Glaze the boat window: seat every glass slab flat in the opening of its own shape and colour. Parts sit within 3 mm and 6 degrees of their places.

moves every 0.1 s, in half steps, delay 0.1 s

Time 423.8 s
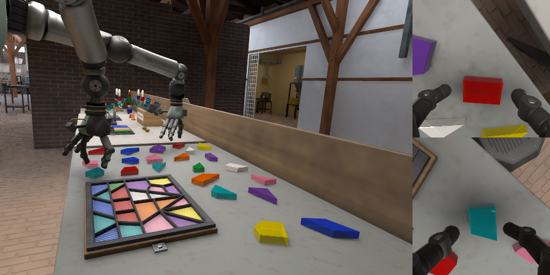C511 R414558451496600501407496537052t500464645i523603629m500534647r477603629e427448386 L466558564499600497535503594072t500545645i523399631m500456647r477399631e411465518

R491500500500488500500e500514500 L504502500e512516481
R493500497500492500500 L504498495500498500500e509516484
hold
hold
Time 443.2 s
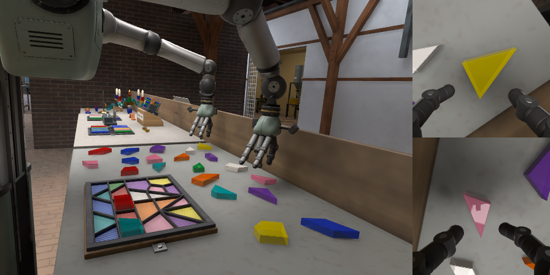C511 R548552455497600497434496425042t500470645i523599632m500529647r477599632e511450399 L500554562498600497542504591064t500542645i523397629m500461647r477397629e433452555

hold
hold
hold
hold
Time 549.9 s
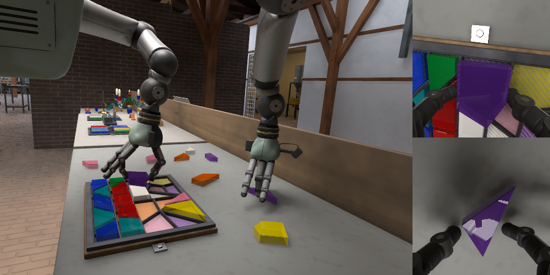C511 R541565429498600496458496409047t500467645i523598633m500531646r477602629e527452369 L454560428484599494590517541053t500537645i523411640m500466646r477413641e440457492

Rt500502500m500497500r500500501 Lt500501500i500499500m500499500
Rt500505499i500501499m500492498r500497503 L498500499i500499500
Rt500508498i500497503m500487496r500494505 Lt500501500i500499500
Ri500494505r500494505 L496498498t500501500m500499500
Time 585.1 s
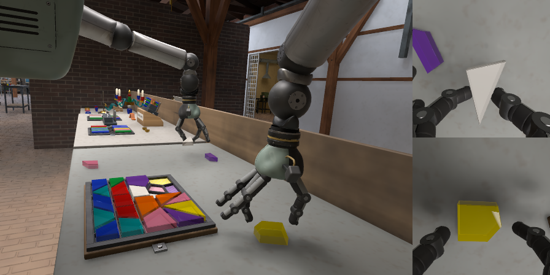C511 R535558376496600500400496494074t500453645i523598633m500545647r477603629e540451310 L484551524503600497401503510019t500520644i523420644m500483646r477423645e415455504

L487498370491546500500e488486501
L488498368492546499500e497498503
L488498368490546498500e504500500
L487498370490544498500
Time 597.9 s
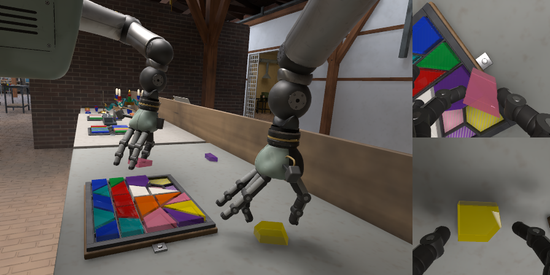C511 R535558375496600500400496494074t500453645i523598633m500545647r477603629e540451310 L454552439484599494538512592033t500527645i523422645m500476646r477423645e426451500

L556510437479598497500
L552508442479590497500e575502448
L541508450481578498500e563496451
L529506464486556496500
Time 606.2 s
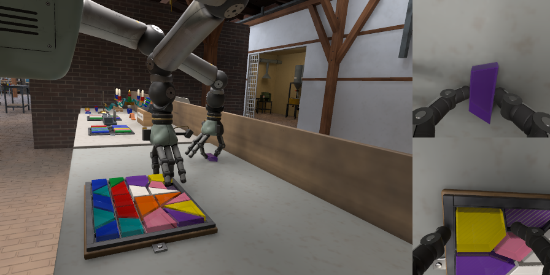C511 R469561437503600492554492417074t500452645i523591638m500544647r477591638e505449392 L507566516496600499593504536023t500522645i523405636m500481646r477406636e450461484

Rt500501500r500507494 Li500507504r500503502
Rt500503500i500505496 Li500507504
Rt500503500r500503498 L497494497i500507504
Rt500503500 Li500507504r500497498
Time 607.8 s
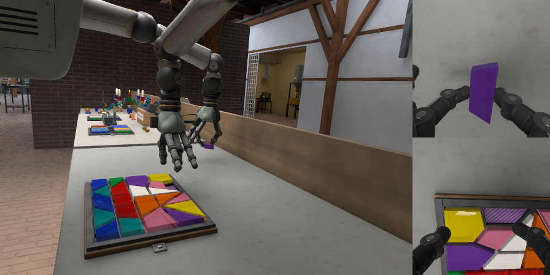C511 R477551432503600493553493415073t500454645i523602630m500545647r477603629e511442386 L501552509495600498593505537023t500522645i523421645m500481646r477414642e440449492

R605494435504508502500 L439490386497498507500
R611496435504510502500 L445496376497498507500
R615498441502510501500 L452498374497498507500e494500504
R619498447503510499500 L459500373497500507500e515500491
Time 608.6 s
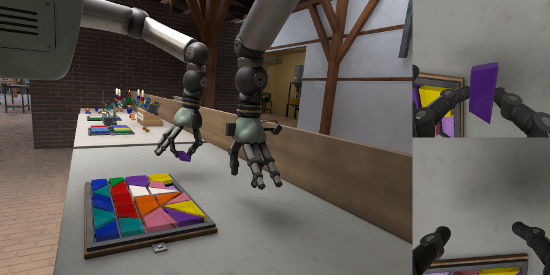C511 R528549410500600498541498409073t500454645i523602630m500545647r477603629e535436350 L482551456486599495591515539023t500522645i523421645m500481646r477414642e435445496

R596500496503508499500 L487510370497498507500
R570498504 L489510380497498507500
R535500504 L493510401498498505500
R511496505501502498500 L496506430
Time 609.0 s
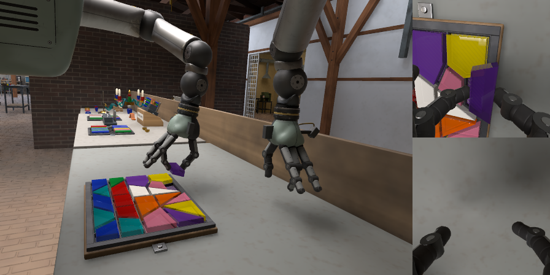C511 R548550409500600500536500407073t500454645i523602630m500545647r477603629e536437346 L479553429481598493590520540023t500522645i523421645m500481646r477414642e449449486

L496502459
R497498501 L496498483
R497498501500500500500 L497498497497500501500
hold
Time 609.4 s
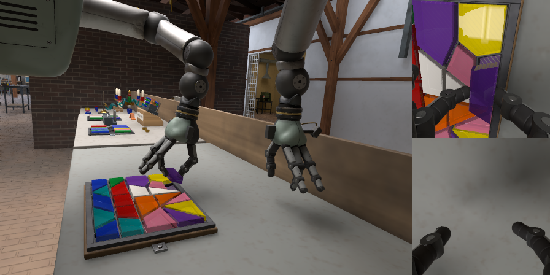C511 R548550410500600500536500407073t500454645i523602630m500545647r477603629e536437347 L479554421480598493589521540023t500522645i523421645m500481646r477414642e454452480

hold
L498498499
hold
L498498499
R496498500 L499500502
hold
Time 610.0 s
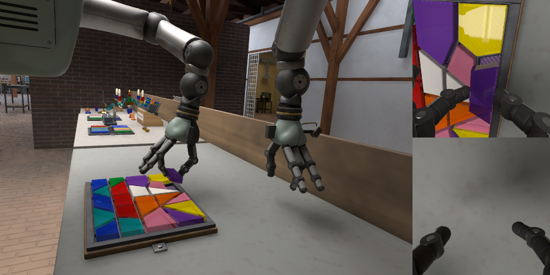C511 R548549410500600500536500407073t500454645i523602630m500545647r477603629e536437347 L479554421480598492589522540023t500522645i523421645m500481646r477413642e454452480

hold
hold
L497508501
L497516501
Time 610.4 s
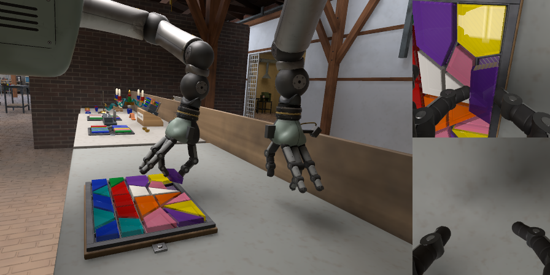C511 R548549410500600500536500407073t500454645i523602630m500545647r477603629e536437347 L479554422480598492589522540023t500522645i523421645m500481646r477413642e454452481

L498520499
L498520499
L498518499
L499512497t500492498m500513496r500498499
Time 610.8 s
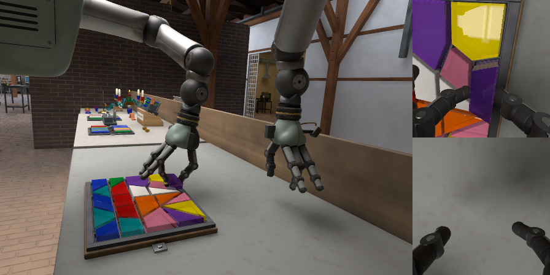C511 R548550410500600500536500407073t500454645i523602630m500545647r477603629e536437347 L479559422480598492589522540023t500522645i523421645m500481646r477413642e454455480

L498506499t500497499m500504499r500499500
L498502499t500501500m500499500
L496502498
Lt500502500
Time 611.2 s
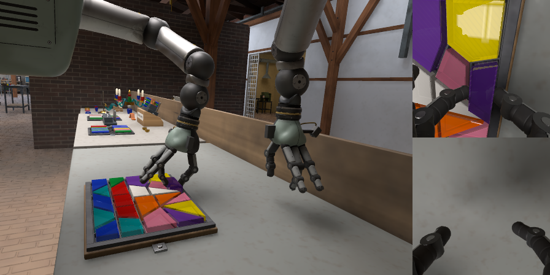C511 R548549410500600500536500407073t500454645i523602630m500545647r477603629e536437347 L479561422480598492589521540025t500522645i523421645m500479647r477413641e454456480

Lt500502500m500500499
L495500498t500505500i500498499m500498499
Lt500510501i500491495m500493500r500493495
Lt500512501i500486492m500491500r500494496
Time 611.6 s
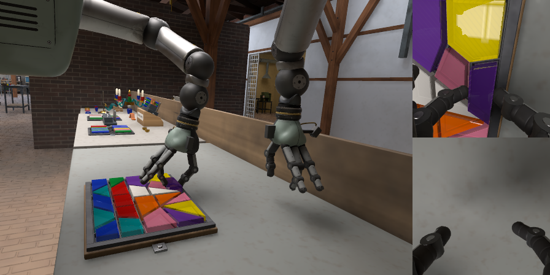C511 R548550410500600500536500407073t500454645i523602630m500545647r477603629e536437347 L479561422480598492589521540027t500523644i523421645m500478646r477414642e454456480

Lt500512501i500484491r500489492
L497500501t500512501i500485490m500497500r500491494
R498496499t500498500m500502500 L499496502t500511501i500489492r500488491
R500480500t500494500m500505500 L499476502i500493494m500501500
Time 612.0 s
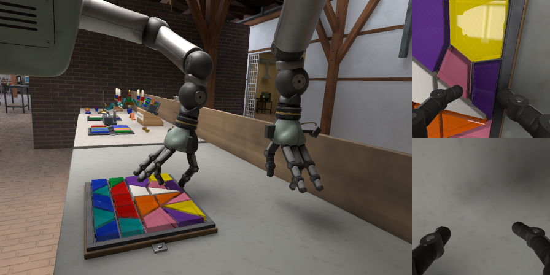C511 R548549410500600500536500407073t500454645i523602630m500545647r477603629e536437347 L479560421480598492589521540042t500530644i523405635m500470647r477406637e454456480

R503458499t500491500m500509500 L498448499m500498500e500462504
R509432500t500489500m500511500 L496412498t500503500i500498498m500494500r500497497e498418505
R513420499t500490500m500509500 L494392499501502498500t500505500i500497497m500490500r500497497e489410510
R522432501 L486404511501506494500t500507500m500488500r500497497e473422517
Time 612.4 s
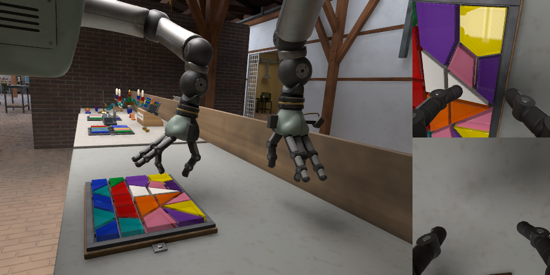C511 R550541410500600500536500407088t500447645i523602630m500552647r477603629e536432345 L479550422480598492589521540051t500538645i523400632m500469647r477400632e454446481

R527452503 L477428527501510492500t500510500m500488500r500496496e463422519
R531468505 L467444547504518486500t500512500m500488500e446432533
R529478504t500499500 L456452560504526480500t500513500m500488500e425450546
R523488503 L453466558504526480500t500513500m500488500e420466548
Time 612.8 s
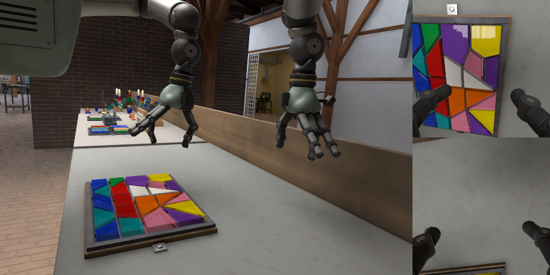C511 R556530411500600500536500407099t500441645i523602630m500557647r477603629e534426345 L475532428487599495594514532074t500547645i523400632m500455647r477400632e445429486

R519492502 L458472551505522483500t500510500m500490500
R511496500 L472482534505514489500t500506500
R505500498 L485490515504508495500
L497496503
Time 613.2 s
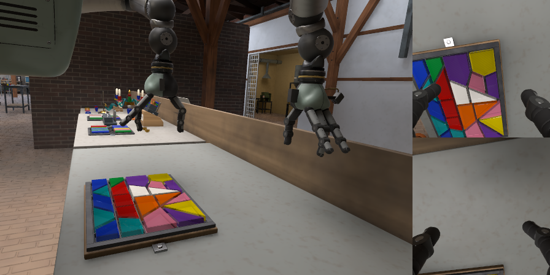C511 R560528412500600500536500407100t500440645i523602630m500557647r477603629e534426347 L467526439500600499599501517098t500558645i523400631m500443647r477400632e429424495

L500498500500500500500
hold
hold
hold
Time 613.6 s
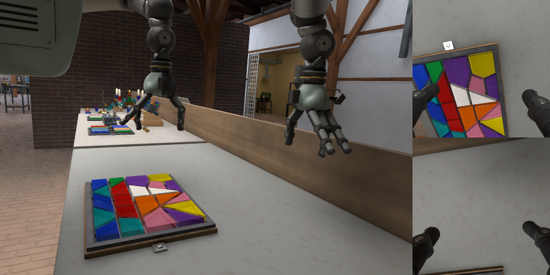C511 R561528411500600500536500407100t500440645i523602630m500557647r477603629e534426347 L467526440500600500599500516099t500559645i523400631m500442647r477400632e428423495

hold
R499498497
hold
hold
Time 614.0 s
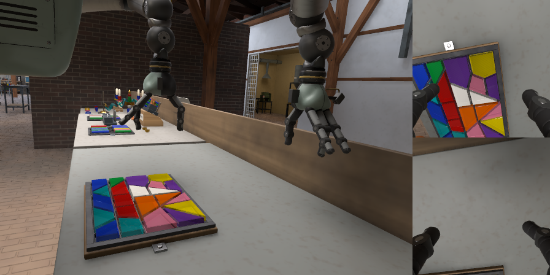C511 R560528412500600500536500407100t500440645i523602630m500557647r477603629e534426347 L466526440500600500599500516100t500559645i523400631m500442647r477400632e428423495

hold
hold
hold
hold
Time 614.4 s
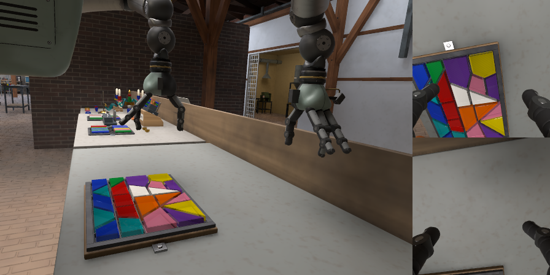C511 R561528411500600500536500407100t500440645i523602630m500557647r477603629e534426347 L466526440500600500599500516100t500559645i523400631m500442647r477400632e428423495

hold
hold
hold
hold
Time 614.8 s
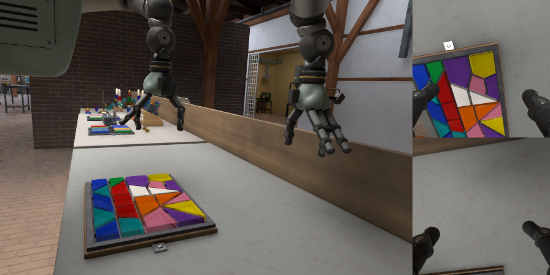C511 R561528411500600500536500407100t500440645i523602630m500557647r477603629e534426347 L466526440500600500599500516100t500559645i523400631m500442647r477400632e428423495

done
